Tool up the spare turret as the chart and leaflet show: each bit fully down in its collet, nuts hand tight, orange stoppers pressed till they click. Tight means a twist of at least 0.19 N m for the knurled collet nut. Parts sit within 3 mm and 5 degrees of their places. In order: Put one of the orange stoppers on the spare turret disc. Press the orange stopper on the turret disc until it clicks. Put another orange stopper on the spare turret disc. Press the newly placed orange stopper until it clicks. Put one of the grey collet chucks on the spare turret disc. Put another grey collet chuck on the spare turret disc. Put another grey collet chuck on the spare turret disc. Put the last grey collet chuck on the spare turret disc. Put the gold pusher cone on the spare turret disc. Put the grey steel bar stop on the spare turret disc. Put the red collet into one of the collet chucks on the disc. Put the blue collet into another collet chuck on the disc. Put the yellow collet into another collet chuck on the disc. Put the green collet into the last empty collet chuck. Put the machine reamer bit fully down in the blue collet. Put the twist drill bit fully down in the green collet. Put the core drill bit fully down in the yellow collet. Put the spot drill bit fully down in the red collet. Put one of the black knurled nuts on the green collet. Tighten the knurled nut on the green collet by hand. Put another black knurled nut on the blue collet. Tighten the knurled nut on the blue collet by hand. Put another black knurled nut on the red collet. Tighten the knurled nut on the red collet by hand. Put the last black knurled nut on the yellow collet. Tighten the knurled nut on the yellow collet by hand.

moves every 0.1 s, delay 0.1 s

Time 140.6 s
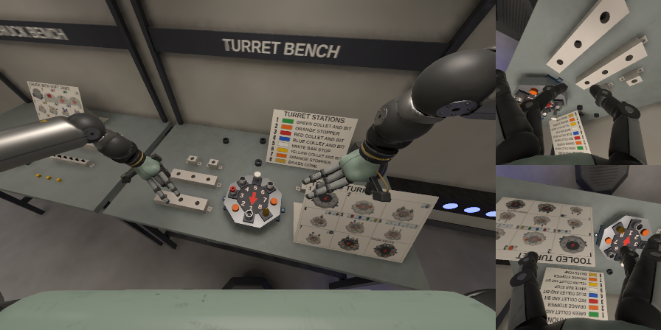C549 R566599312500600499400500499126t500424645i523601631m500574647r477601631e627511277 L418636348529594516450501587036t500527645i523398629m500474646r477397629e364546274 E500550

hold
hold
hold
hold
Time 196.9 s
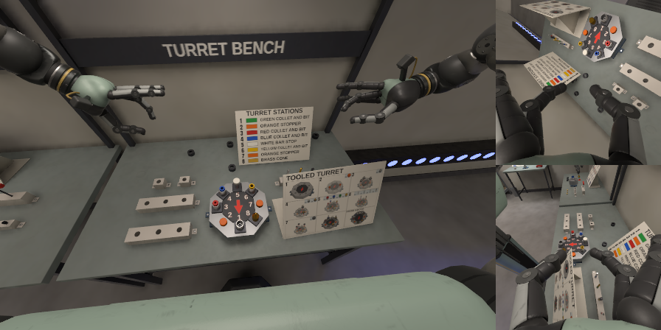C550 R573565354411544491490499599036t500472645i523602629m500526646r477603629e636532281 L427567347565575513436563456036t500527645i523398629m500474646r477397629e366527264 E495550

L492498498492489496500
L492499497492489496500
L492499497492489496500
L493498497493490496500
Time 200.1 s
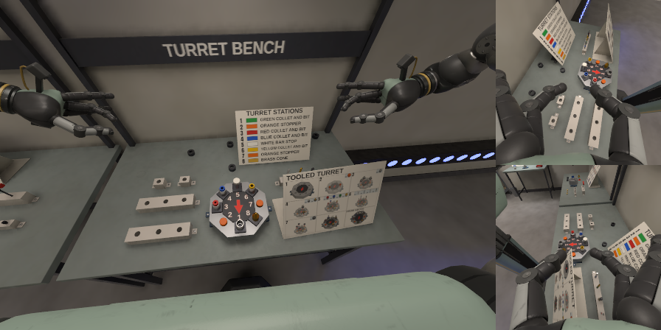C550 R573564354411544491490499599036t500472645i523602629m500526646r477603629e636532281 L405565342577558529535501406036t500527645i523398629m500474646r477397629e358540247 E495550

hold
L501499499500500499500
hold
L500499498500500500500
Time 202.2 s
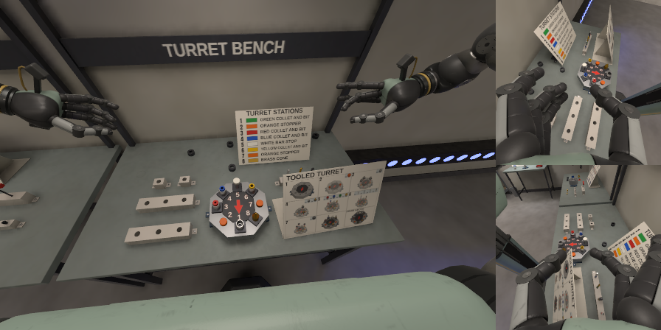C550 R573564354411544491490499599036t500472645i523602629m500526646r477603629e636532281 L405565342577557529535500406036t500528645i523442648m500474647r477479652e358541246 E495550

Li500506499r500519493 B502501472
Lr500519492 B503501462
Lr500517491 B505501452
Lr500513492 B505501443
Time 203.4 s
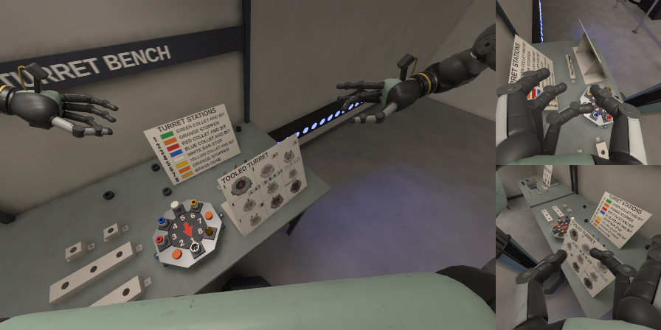C550 R573565354411544491490499599036t500472645i523602629m500526646r477603629e634532284 L405565342577557529535500406036t500528645i523449647m500474647r477518627e357541242 E495550

Lr500502494 B506501437
Lr500502494 B505502445
Lr500501494 B504501453
Lr500501494 B503501464
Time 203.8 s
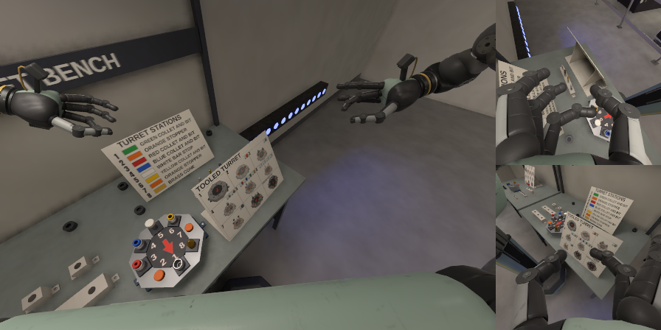C550 R573565354411544491490499599036t500472645i523602629m500526646r477603629e634532283 L405565342577557529535500406036t500528645i523449647m500474647r477521620e357541243 E495550

Lr500501494 B502501474
Lr500501494 B501500486
L499499498r500501494
Lr500500494
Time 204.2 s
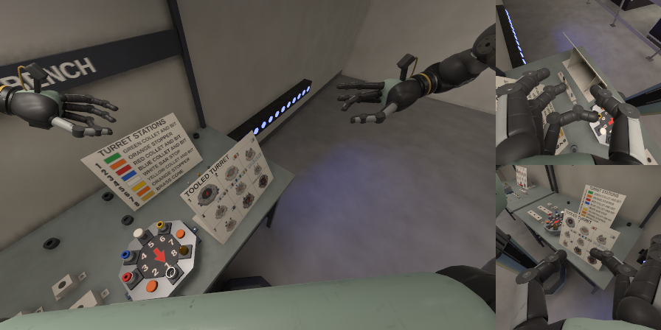C550 R573564354411544491490499599036t500472645i523602629m500526646r477603629e636532281 L405565342577557529535500406036t500528645i523449647m500474647r477523611e357541246 E495550

Lr500500494
Lr500500494
Lr500500494
Lr500499494
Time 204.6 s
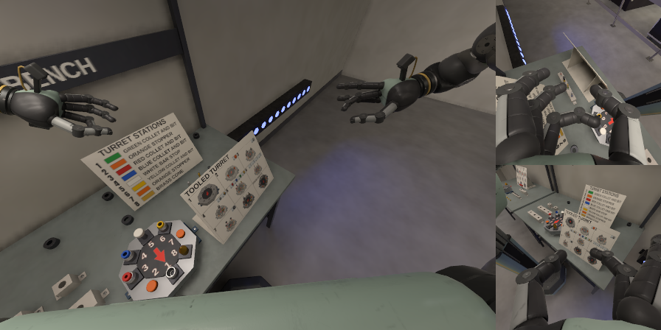C550 R573564354411544491490499599036t500472645i523602629m500526646r477603629e636532281 L405565342577557529535500406036t500528645i523449647m500474647r477522601e358541246 E495550

Lr500499494
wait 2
R500500499 L500500499
R500503499e499503502 L500503499e501503502
R500507498e499507502 L500507499e501508502
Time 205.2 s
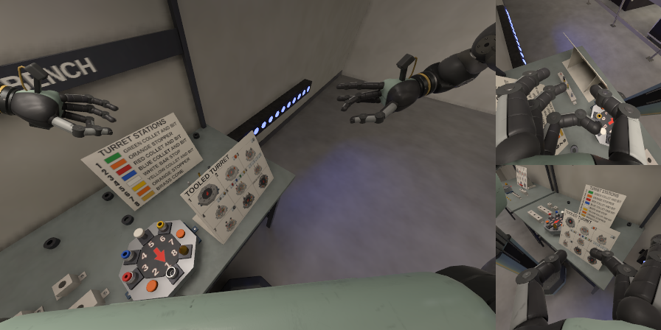C550 R573565354411544491490499599036t500472645i523602629m500526646r477603629e636532281 L405565342577557529535500406036t500528645i523449647m500474647r477522597e358541246 E495550

R500511498e499512502 L500511498e501512503
R500515499e499515503 L501515498e500515502
R500519499e499518502 L501519499e500518501
R500522499e499521502 L500522499e500520501
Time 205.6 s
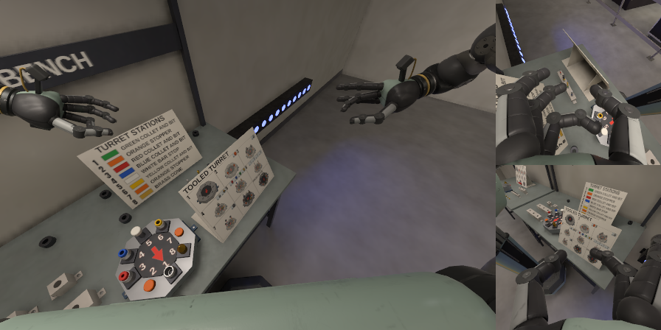C550 R573565354411544491490499599036t500472645i523602629m500526646r477603629e636533281 L405566342577557529535500406036t500528645i523449647m500474647r477522597e358541246 E495550

R500524498e499523502 L500524498e500523502
R500522498e499520502 L500522498e500521502
R500517499e499517502 L500518499e501517502
R500517499e498518502 L500517499e501518502
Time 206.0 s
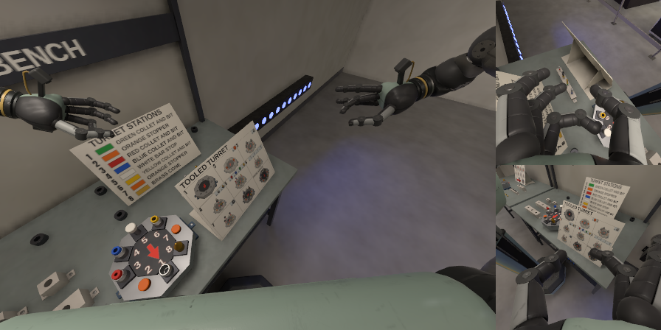C550 R573567354411544491490499599036t500472645i523602629m500526646r477603629e636532281 L405567342577557529535500406036t500528645i523449647m500474647r477522597e357541246 E495550

R500520499e499521502 L500520498e501521502
R500522498e499522502 L500522498e500523503
R500520499e499520502 L500520499e500520503
R500519499e499519502 L501519499e501518502
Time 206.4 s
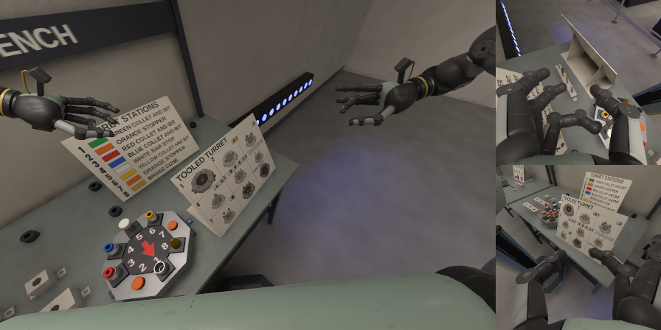C550 R573566354411544491490499599036t500472645i523602629m500526646r477603629e636532281 L405567342577557529535500406036t500528645i523449647m500474647r477522597e357541246 E495550

R500519498e499519502 L501519499e501519502
R500519498e499519502 L500519498e501520502
R500518499e498518503 L500518499e501519502
R500518499e498519503 L500518499e501519502
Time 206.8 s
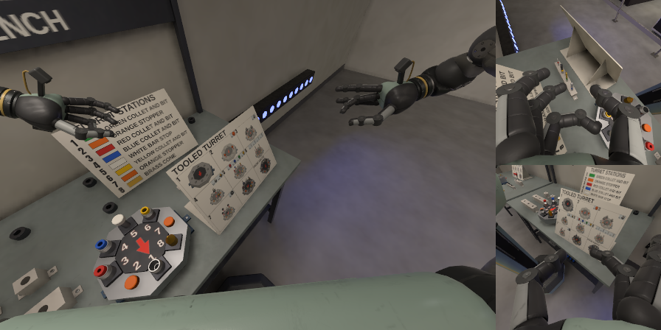C550 R573566354411544491490499599036t500472645i523602629m500526646r477603629e636533281 L405567342577557529535500406036t500528645i523449647m500474647r477522597e357541246 E495550

R500520499e499521502 L500519499e501521503
R500521499e499521502 L500521499e501522503
R500522498e499521502 L500522499e500522502
R500519499e499519502 L500519499e500519502
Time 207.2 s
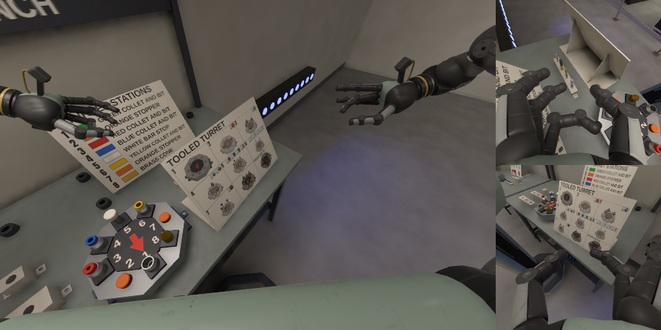C550 R573566354411544491490499599036t500472645i523602629m500526646r477603629e636533281 L405566342577557529535500406036t500528645i523449647m500474647r477522597e358541246 E495550

R500517499e499518502 L500518498e500518502
R500517498e499518502 L501517498e500518502
R500517498e499517502 L501516499e501517502
R500518499e499518502 L500518499e501517502
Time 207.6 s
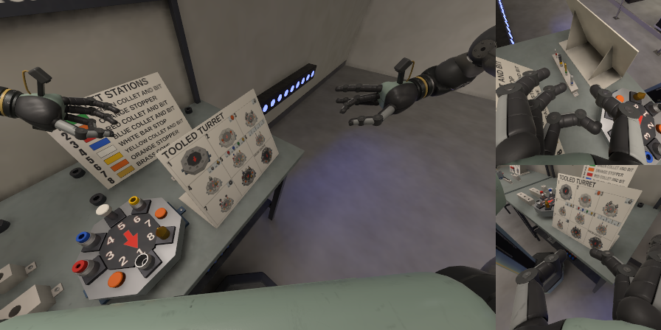C550 R573567354411544491490499599036t500472645i523602629m500526646r477603629e636532281 L405567342577557529535500406036t500528645i523449647m500474647r477522597e358541246 E495550

R500518499e498518502 L500518499e501518502
R500519499e498519502 L500519499e501520502
R500521499e499521502 L500521499e500522502
R500520499e499520502 L500520499e500521502
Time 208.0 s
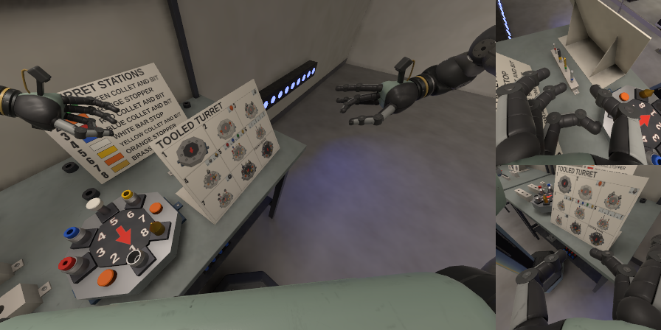C550 R573566354411544491490499599036t500472645i523602629m500526646r477603629e636533281 L405566342577557529535500406036t500528645i523449647m500474647r477522597e358541246 E495550

R500519499e499520502 L500520499e500520502
R500517499e498519502 L500517499e501519502
R500515499e498518502 L501514498e501519503
R500511498e498514502 L501511498e501515503
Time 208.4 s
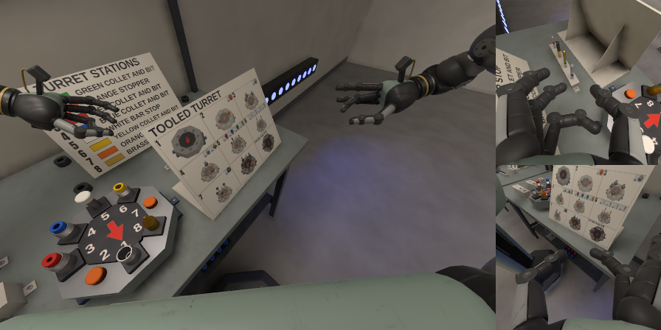C550 R573565354411544491490499599036t500472645i523602629m500526646r477603629e636531281 L405565342577557529535500406036t500528645i523449647m500474647r477522597e358540246 E495550

R500506498e499508502 L500506499e501508503
hold
L500501499
hold
hold
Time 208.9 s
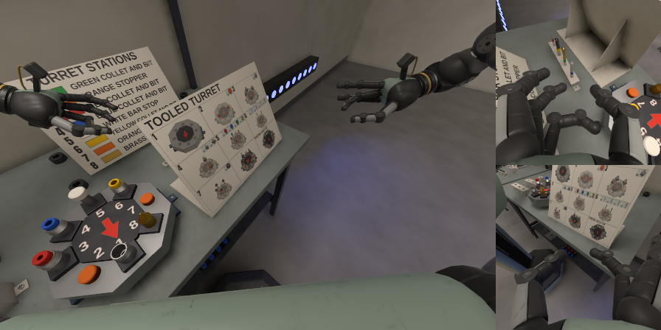C550 R573564354411544491490499599036t500472645i523602629m500526646r477603629e636532281 L405564342577557529535500406036t500528645i523449647m500474647r477522597e358541247 E495550

hold
R500500499 L491498498502499500500
L480496497504497499500
L467494496506495499500
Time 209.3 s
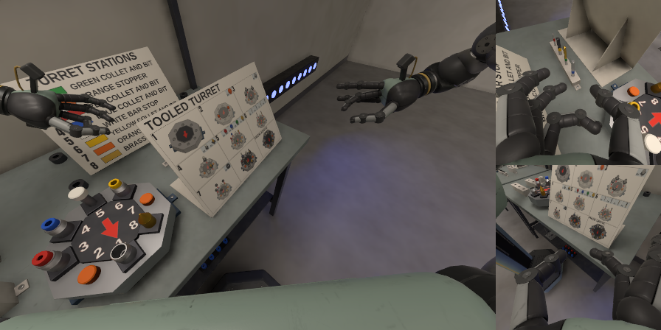C550 R573565354411544491490499599036t500472645i523602629m500526646r477603629e635532281 L401564341576556532537502407036t500528645i523449647m500474647r477522597e357541245 E495550

L458493495508494499500
L452492495509493498500
L450493495510494498500
L450496494511494499500
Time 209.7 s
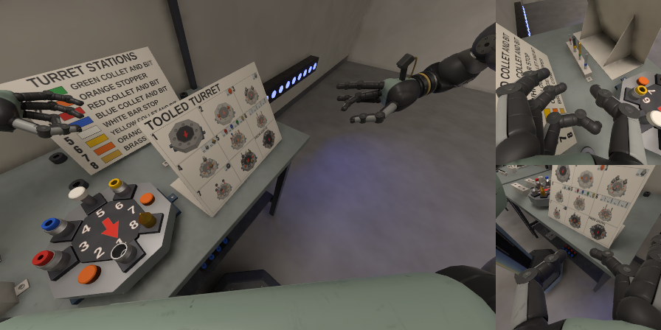C550 R573564354411544491490499599036t500472645i523602629m500526646r477603629e636532281 L381561340574549546546513412036t500528645i523449647m500474647r477522597e356543238 E495550

L451499493511495499500
L450504491512495499500
L452509490512496499500
L456516487508496497500
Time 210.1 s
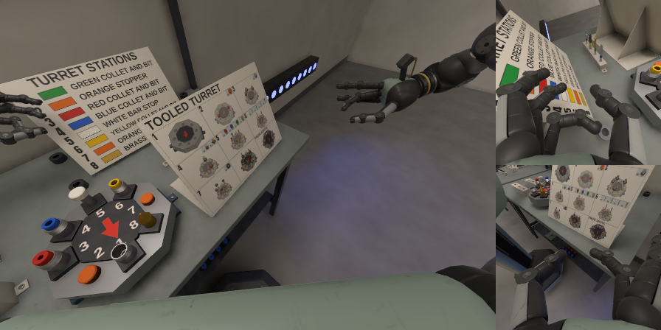C550 R573564354411544491490499599036t500472645i523602629m500526646r477603629e636532281 L359562336571539559552528419036t500528645i523449647m500474647r477522597e356545236 E495550

L461523486504495494500
L469529494500493493500e499504502
L476533505497492493500e500506500
L484533518495492494500e500509505
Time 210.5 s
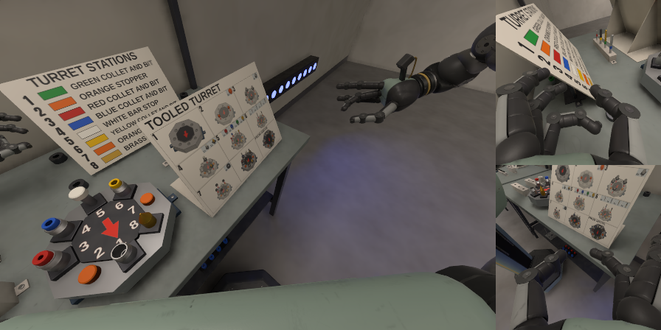C550 R573564354411544491490499599036t500472645i523602629m500526646r477603629e636532281 L346573334569531566561525425036t500528645i523449647m500474647r477522597e356546237 E495550

L489533528494492495500e501511511
L495530536494493496500e502512518
L500524539494494497500e504510525
L506520543495494498500
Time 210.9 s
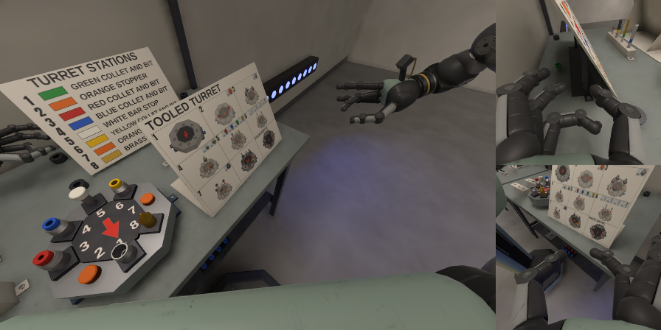C550 R573565354411544491490499599036t500472645i523602629m500526646r477603629e636532281 L342587346565532569569514429036t500528645i523449647m500474647r477522597e357550242 E495550

L511516544495494499500
L515514544495494499500
L517511544495494499500
L519509542495494500500
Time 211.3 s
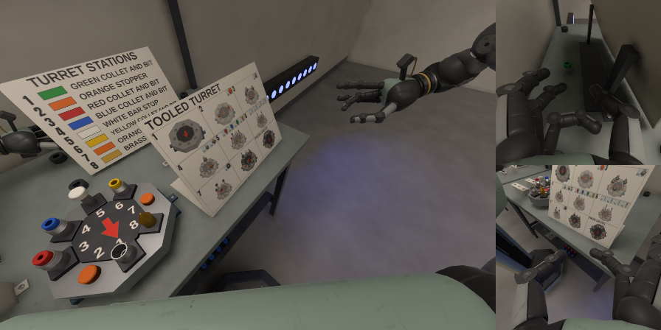C550 R573564354411544491490499599036t500472645i523602629m500526646r477603629e636532281 L347595368560537572575505435036t500528645i523449647m500474647r477522597e361555258 E495550

L521506540495495501500
L522505539495495501500
L522505538495494501500
L520504532496495501500
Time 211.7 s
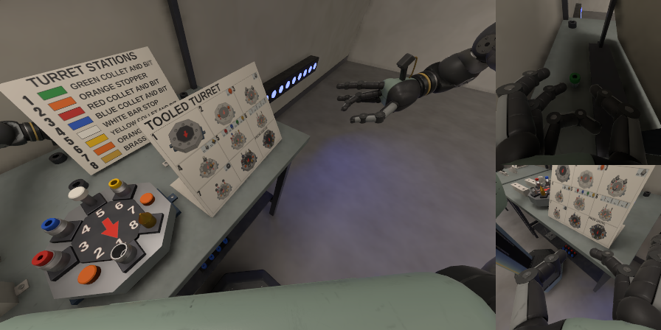C550 R573564354411544491490499599036t500472645i523602629m500526646r477603629e636532281 L356598385554543573580501440036t500528645i523449647m500474647r477522597e366556270 E495550

L516502524497496501500
L508500512
L502499502
hold
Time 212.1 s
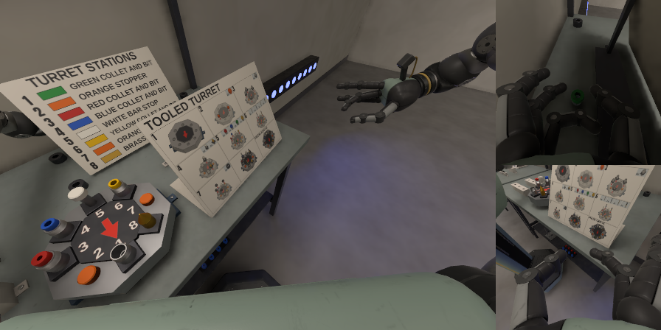C550 R573564354411544491490499599036t500472645i523602629m500526646r477603629e636532281 L359599392551545573582500443036t500528645i523449647m500474647r477522597e369556275 E495550

hold
L501507499
L501514498500500501500
L501515498
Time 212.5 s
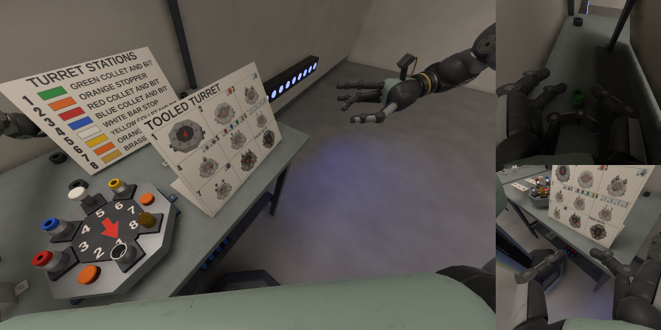C550 R573564354411544491490499599036t500472645i523602629m500526646r477603629e636532281 L360601392551545573582500443036t500528645i523449647m500474647r477522597e369557275 E495550

L500512498
L501507499
L501502499
hold
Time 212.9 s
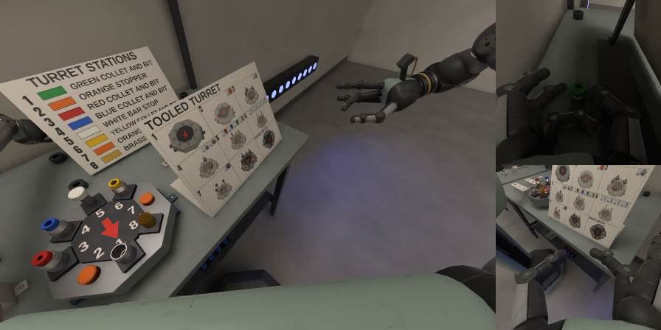C550 R573564354411544491490499599036t500472645i523602629m500526646r477603629e636532281 L360606392551546573582500443036t500528645i523449647m500474647r477522597e369560276 E495550

hold
Lt500492500m500508500
Lm500517495
Lm500518494
Lm500518493
Lt500494499m500517492
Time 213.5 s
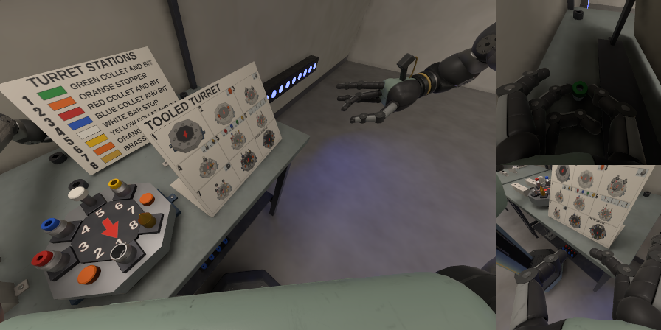C550 R573564354411544491490499599036t500472645i523602629m500526646r477603629e636532281 L360606392551546573582500443020t500523646i523449647m500486644r477522597e369560276 E495550

Lt500490498m500517492
Lt500485496m500517492
Lt500481493m500517491
Lt500477491
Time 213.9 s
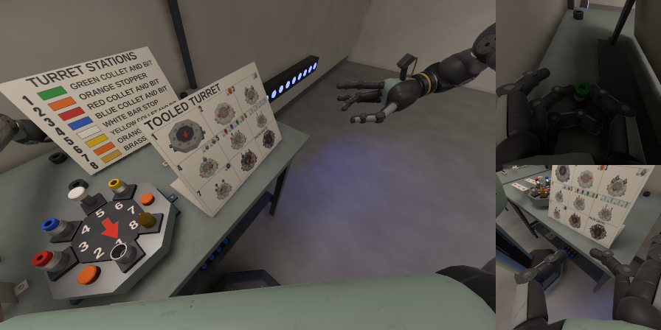C550 R573564354411544491490499599036t500472645i523602629m500526646r477603629e636532281 L360606392551546573582500443019t500524646i523449647m500488643r477522597e369560276 E495550

Lt500475488
hold
hold
Lt500509500m500501498
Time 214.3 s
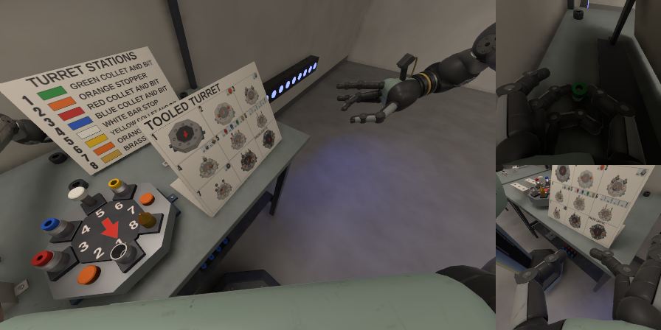C550 R573564354411544491490499599036t500472645i523602629m500526646r477603629e636532281 L360606392551546573582500443018t500519644i523449647m500483644r477522597e369560276 E495550

Lt500517501m500492498
Lt500523501
Lt500515501m500490499
Lt500500501m500494502
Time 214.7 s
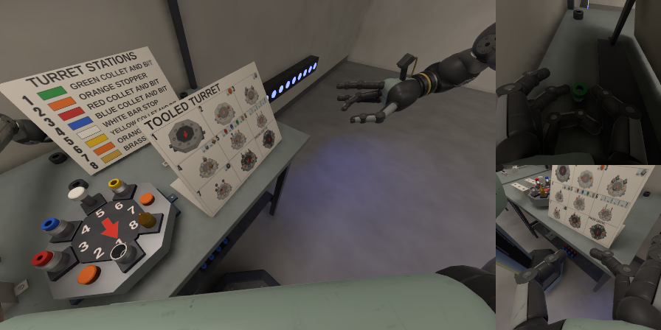C550 R573564354411544491490499599036t500472645i523602629m500526646r477603629e636532281 L360606392551546573582500443040t500535645i523449647m500477642r477522597e369560276 E495550

Lt500492500m500498503
Lt500491500m500501503
Lm500501503
hold
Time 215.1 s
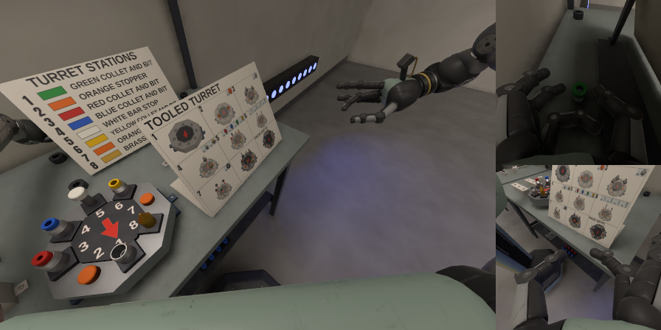C550 R573564354411544491490499599036t500472645i523602629m500526646r477603629e636532281 L360606392551546573582500443039t500530645i523449647m500473645r477522597e369560276 E495550

Lt500498500
Lm500501500
hold
L501499498
L500499497
L500499495
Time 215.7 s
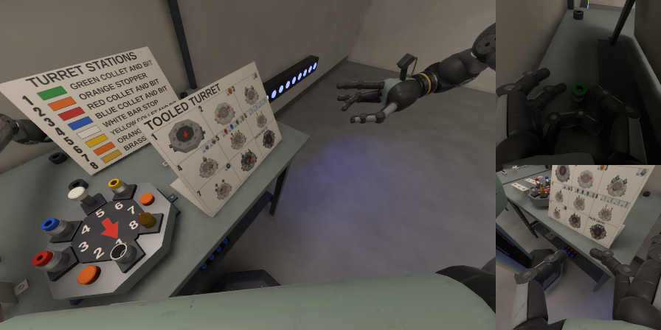C550 R573564354411544491490499599036t500472645i523602629m500526646r477603629e636532281 L360606392551546573582500443037t500528645i523449647m500474647r477522597e369560275 E495550

hold
hold
hold
Lt500492500m500508500
Lm500517496
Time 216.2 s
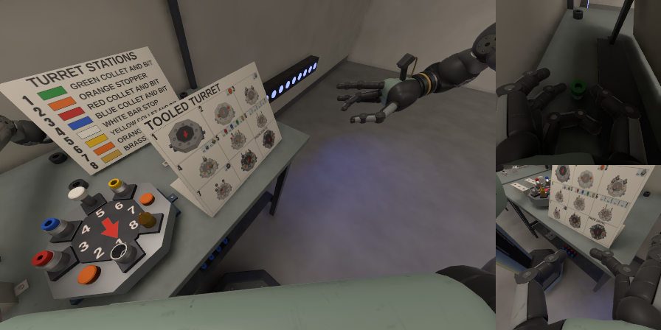C550 R573564354411544491490499599036t500472645i523602629m500526646r477603629e636532281 L359606391551546573582500443036t500528645i523449647m500474647r477522597e368560274 E495550

Lt500493500m500518494
Lm500518493
Lt500494499m500517492
Lt500490498m500517492
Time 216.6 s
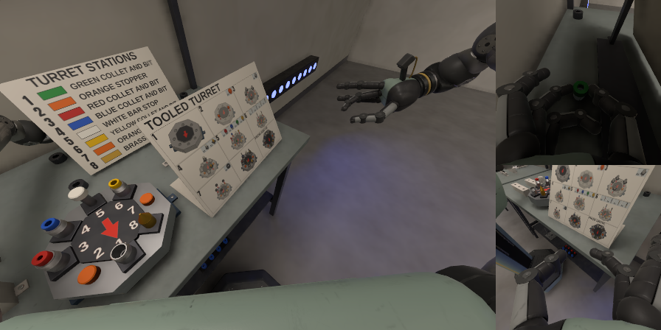C550 R573564354411544491490499599036t500472645i523602629m500526646r477603629e636532281 L359606391551546573582500443020t500524646i523449647m500487644r477522597e368560274 E495550

Lt500485496m500517491
Lt500481494
Lt500478492
Lt500475489
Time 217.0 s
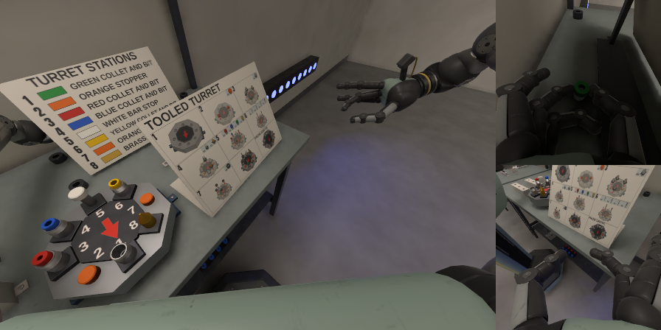C550 R573564354411544491490499599036t500472645i523602629m500526646r477603629e636532281 L359606391551546573582500443018t500523646i523449647m500487643r477522597e368560274 E495550

hold
hold
L499489495
L496481490501501500500
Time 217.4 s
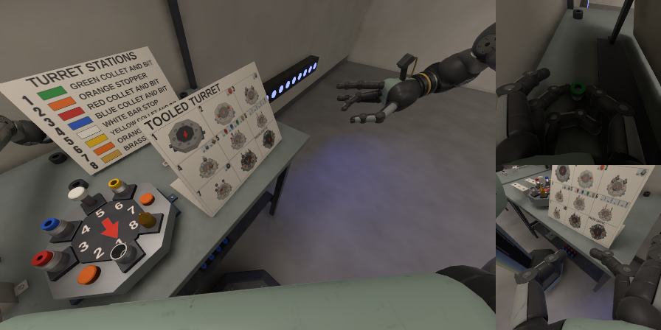C550 R573564354411544491490499599036t500472645i523602629m500526646r477603629e636532281 L359606391551546573582500443018t500518644i523449647m500482644r477522597e368560274 E495550

L489480477503504499500e491490486
L483485464505507498500
L481490458505507498500
L483495456505508498500
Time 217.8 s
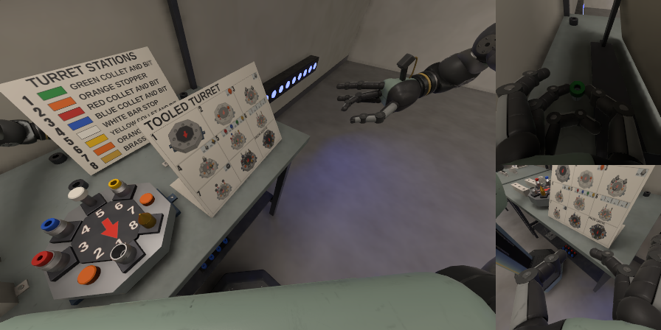C550 R573564354411544491490499599036t500472645i523602629m500526646r477603629e636532281 L354598380556541572578502438018t500517644i523449647m500481645r477522597e363556264 E495550

L486497454506508498500
L488496453506508499500
L491497450505509499500
L494496449505509499500
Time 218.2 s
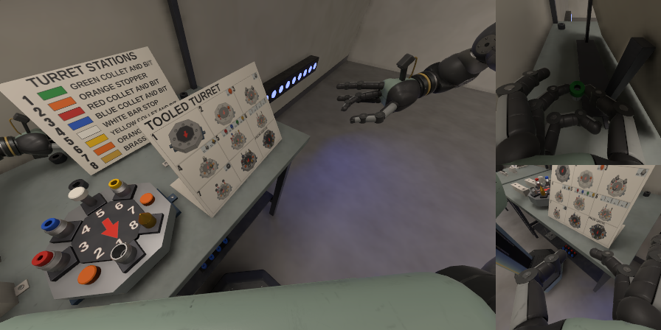C550 R573564354411544491490499599036t500472645i523602629m500526646r477603629e636532281 L349597363563535569572506431018t500517644i523449647m500481645r477522597e360556256 E495550

L498495448505509500500
L502494449505510501500
L506493456505509501500
L510492463505508501500
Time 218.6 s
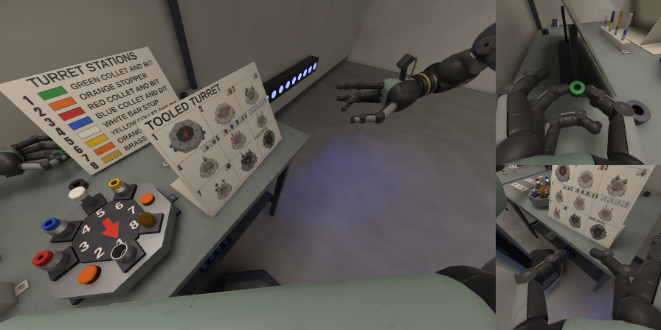C550 R573564354411544491490499599036t500472645i523602629m500526646r477603629e636532281 L347595339573530562561513422018t500517644i523449647m500481645r477522597e356552240 E495550

L514491468504509502500
L520487473504510504500
L527482479504511505500
L536480490503512505500
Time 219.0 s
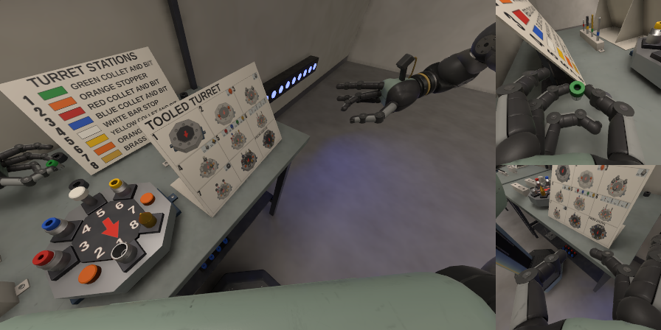C550 R573564354411544491490499599036t500472645i523602629m500526646r477603629e636532281 L353592327578529555552520417018t500517644i523449647m500481645r477522597e356549236 E495550

L544476503501513506500
L548476513499513506500
L550477518497512505500
L550479519495511503500
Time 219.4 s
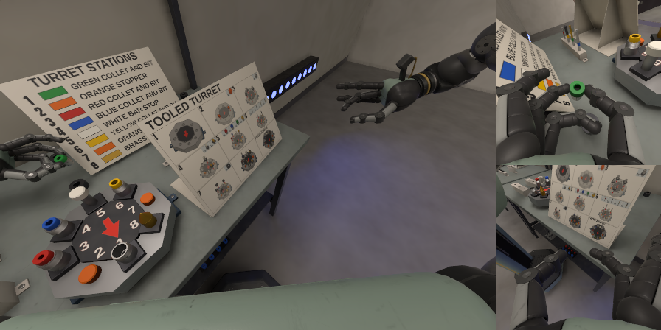C550 R573564354411544491490499599036t500472645i523602629m500526646r477603629e636532282 L370583327584535542535525410018t500517644i523449647m500481645r477522597e356547236 E495550

L550480519494510503500
L549481519494510502500e507483528
L548482518494510501500e509481531
L550483518493511501500
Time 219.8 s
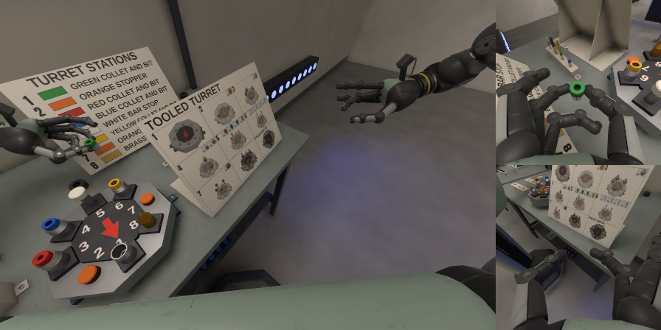C550 R573564354411544491490499599036t500472645i523602629m500526646r477603629e636532281 L394574337588542522517517403018t500517644i523449647m500481645r477522597e358539248 E495550

L551485517493511501500
L550485517493510501500
L547486515493510501500e521481540
L541488513494509501500
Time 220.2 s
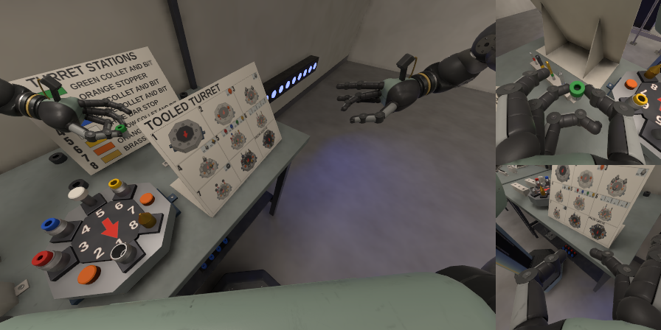C550 R573565354411544491490499599036t500472645i523602629m500526646r477603629e635532281 L415568344589545503501506400018t500517644i523449647m500481645r477522597e366531266 E495550

L531490510496507501500
L518495505
L506497501500501499500
L500499498500500499500
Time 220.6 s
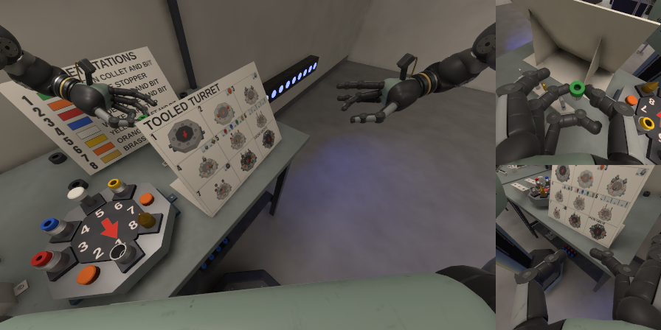C550 R573565354411544491490499599036t500472645i523602629m500526646r477603629e635532281 L427564348588546493492500400018t500517644i523449647m500481645r477522597e370528273 E495550

hold
hold
R500498499 L500497499
R500494499e498494503 L500494499e502493502
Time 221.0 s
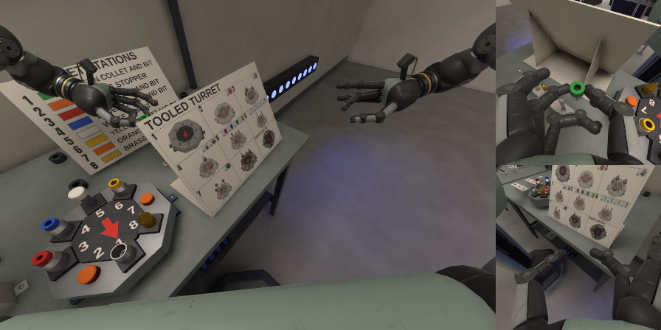C550 R573564354411544491490499599036t500472645i523602629m500526646r477603629e635532281 L427564348589546493492500400018t500517644i523449647m500481645r477522597e371528274 E495550

R500489499e499489503 L500490499e501488502
R499485499e499484502 L500485498e501485502
R500483498e499482502 L499482498e502482502
R500478498e498479503 L500478499e502478503
